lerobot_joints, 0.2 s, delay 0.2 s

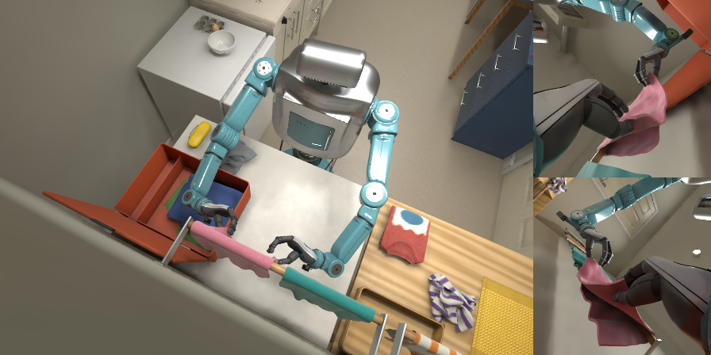R joints 73 12 -39 29 -18 75 -7, 705 -84 312, 74 58 34, -67 64 38, 7, tips 15 44 125, 21 65 125, 4 67 125. L joints 87 20 -100 34 -138 -76 158, 704 90 320, 75 -57 34, 67 65 -37, 19, tips 15 -32 124, 21 -66 125, 4 -67 125. Torso joints 271. Base. Camera 863 126 1278, -38 -17 -91, -43 90 2
{"right_j1.pos": 73.1, "right_j2.pos": 12.1, "right_j3.pos": -39.4, "right_j4.pos": 29.2, "right_j5.pos": -18.0, "right_j6.pos": 75.1, "right_j7.pos": -6.6, "right_grip.pos": 7, "right_thumb_x.pos": 15.4, "right_thumb_y.pos": 44.2, "right_thumb_z.pos": 124.5, "right_index_x.pos": 20.9, "right_index_y.pos": 64.6, "right_index_z.pos": 125.3, "right_middle_x.pos": 4.4, "right_middle_y.pos": 66.9, "right_middle_z.pos": 125.2, "left_j1.pos": 87.4, "left_j2.pos": 19.8, "left_j3.pos": -99.5, "left_j4.pos": 34.1, "left_j5.pos": -137.8, "left_j6.pos": -75.8, "left_j7.pos": 157.7, "left_grip.pos": 20, "left_thumb_x.pos": 15.2, "left_thumb_y.pos": -32.1, "left_thumb_z.pos": 124.0, "left_index_x.pos": 21.0, "left_index_y.pos": -66.0, "left_index_z.pos": 125.2, "left_middle_x.pos": 4.5, "left_middle_y.pos": -66.9, "left_middle_z.pos": 125.2, "t1.pos": 271.4, "forward.pos": 0.0, "left.pos": 0.0, "turn_left.pos": 0.0}

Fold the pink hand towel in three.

{"right_j1.pos": 73.1, "right_j2.pos": 12.1, "right_j3.pos": -39.4, "right_j4.pos": 29.2, "right_j5.pos": -18.0, "right_j6.pos": 75.1, "right_j7.pos": -6.6, "right_grip.pos": 0, "right_thumb_x.pos": 15.5, "right_thumb_y.pos": 47.1, "right_thumb_z.pos": 124.5, "right_index_x.pos": 21.0, "right_index_y.pos": 56.3, "right_index_z.pos": 125.6, "right_middle_x.pos": 4.4, "right_middle_y.pos": 59.0, "right_middle_z.pos": 125.3, "left_j1.pos": 87.4, "left_j2.pos": 19.8, "left_j3.pos": -99.5, "left_j4.pos": 34.1, "left_j5.pos": -137.8, "left_j6.pos": -75.8, "left_j7.pos": 157.7, "left_grip.pos": 15, "left_thumb_x.pos": 15.2, "left_thumb_y.pos": -30.5, "left_thumb_z.pos": 124.0, "left_index_x.pos": 21.0, "left_index_y.pos": -58.4, "left_index_z.pos": 125.3, "left_middle_x.pos": 4.5, "left_middle_y.pos": -58.8, "left_middle_z.pos": 125.2, "t1.pos": 271.4, "forward.pos": 0.0, "left.pos": -0.1, "turn_left.pos": 0.0}
